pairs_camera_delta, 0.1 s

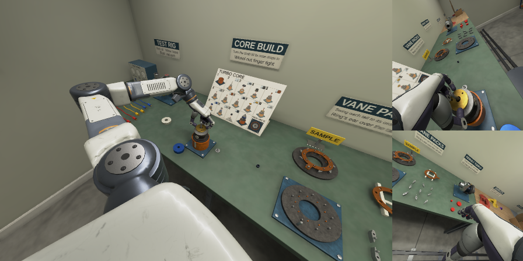R 530 427 -94, 0 73 69, 84 -37 40, 96, tips 15 -12 123, 21 106 124, 4 106 125, -13 107 122, -28 104 102. L 24 -12 644, -4 82 57, -95 -21 24, 28, tips 16 -18 108, 16 -77 108, 7 -45 62, -10 -42 56, -22 -41 51. Base. Head 57 43. Camera 1422, 0 -73 -69

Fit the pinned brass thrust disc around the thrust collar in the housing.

R: position x=+0 y=+0 z=+0 | L: position x=+0 y=+1 z=+2 rotation rx=+0.0 ry=+0.3 rz=-0.3 grip=-15 thumb thumb_x=-1 thumb_y=-11 thumb_z=-3 index index_x=+2 index_y=+13 index_z=-4 middle middle_x=+0 middle_y=+1 middle_z=+1 ring ring_x=+0 ring_y=+0 ring_z=+0 little little_x=+0 little_y=+0 little_z=+0 | base forward=+0 left=+0 turn_left=+0.0 | head pan=-0.1 tilt=+0.0
